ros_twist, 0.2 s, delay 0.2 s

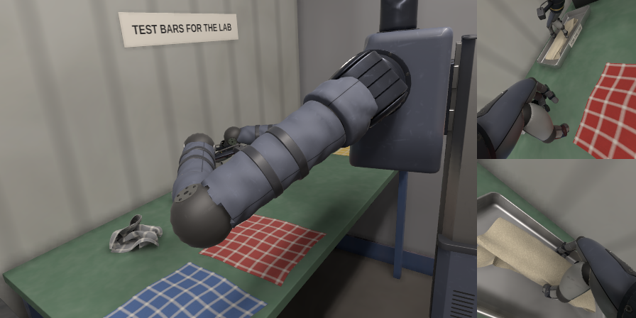R 719 -212 23, 0 0 -100, 99 -13 0, 60, tips 17 14 124, 23 90 128, 6 87 125, -10 43 56, -22 41 51. L 501 140 118, 0 0 -100, -74 67 1, 29, tips 15 -17 124, 15 -77 126, 6 -44 74, -10 -40 66, -21 -39 59. Base. Camera -49 822 530, 51 -80 -31, -86 -50 -9

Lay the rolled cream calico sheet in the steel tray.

right_twist: {linear: {x: 0.000, y: 0.000, z: 0.000}, angular: {x: 0.00, y: 0.00, z: 0.00}}
right_gripper: {position: 0.067}
right_thumb: {thumb_x: -0.004, thumb_y: -0.123, thumb_z: 0.013}
right_index: {index_x: 0.002, index_y: 0.021, index_z: -0.008}
right_middle: {middle_x: 0.000, middle_y: 0.085, middle_z: 0.010}
right_ring: {ring_x: 0.001, ring_y: -0.006, ring_z: 0.024}
right_little: {little_x: 0.003, little_y: -0.008, little_z: 0.026}
left_twist: {linear: {x: 0.000, y: 0.000, z: 0.000}, angular: {x: 0.00, y: 0.00, z: 0.00}}
left_gripper: {position: 0.029}
left_thumb: {thumb_x: 0.000, thumb_y: 0.000, thumb_z: 0.000}
left_index: {index_x: 0.000, index_y: 0.000, index_z: 0.000}
left_middle: {middle_x: 0.000, middle_y: 0.000, middle_z: 0.000}
left_ring: {ring_x: 0.000, ring_y: 0.000, ring_z: 0.000}
left_little: {little_x: 0.000, little_y: 0.000, little_z: 0.000}
cmd_vel: {linear: {x: 0.000, y: 0.000}, angular: {z: 0.00}}
